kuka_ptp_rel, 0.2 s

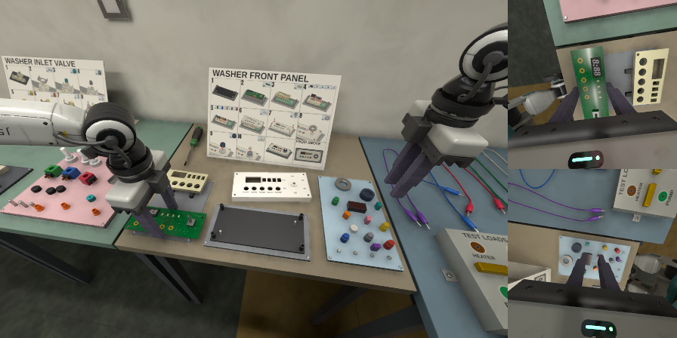R joints 120 56 -114 104 -74 87 -40, 445 -293 121, 0 0 -100, -100 10 0, 28. L joints 116 50 -126 118 -82 69 -34, 400 230 25, 0 0 -100, 100 -10 0, 67. Torso joints 279. Base. Camera 151 3 451, 71 3 -70, 4 -100 0

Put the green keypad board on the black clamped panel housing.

L: PTP_REL {A1 1.20, A2 0.19, A3 0.91, A4 0.13, A5 1.39, A6 1.42, A7 -0.26}
L: GRIP(62.7)
